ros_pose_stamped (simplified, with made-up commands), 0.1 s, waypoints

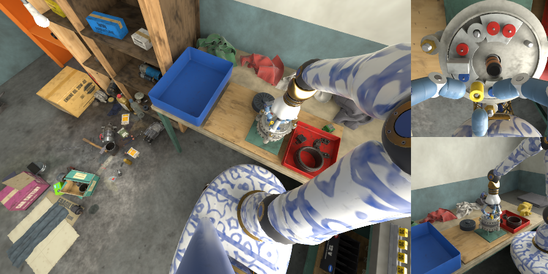R 391 87 158, 0 1 -100, -50 -87 0, 32, tips 0 -25 132, 20 12 132, -20 12 132. Base. Camera -8 179 711, 35 19 -92, 48 -88 0
pose: {position: {x: 0.3912, y: 0.0869, z: 0.1576}, orientation: {x: -0.966, y: 0.259, z: 0.002, w: 0.002}}
gripper: {position: 0.0319}
thumb: {thumb_x: 0.0000, thumb_y: -0.0247, thumb_z: 0.1318}
index: {index_x: 0.0203, index_y: 0.0119, index_z: 0.1319}
middle: {middle_x: -0.0202, middle_y: 0.0121, middle_z: 0.1320}
base: {forward: 0.0000, left: 0.0000, turn_left: 0.000}

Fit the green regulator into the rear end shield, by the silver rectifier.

pose: {position: {x: 0.4086, y: 0.0624, z: 0.1746}, orientation: {x: -0.986, y: 0.168, z: 0.003, w: -0.003}}
gripper: {position: 0.0500}
thumb: {thumb_x: 0.0000, thumb_y: -0.0328, thumb_z: 0.1341}
index: {index_x: 0.0284, index_y: 0.0167, index_z: 0.1344}
middle: {middle_x: -0.0283, middle_y: 0.0169, middle_z: 0.1345}
base: {forward: -0.0001, left: -0.0002, turn_left: 0.000}
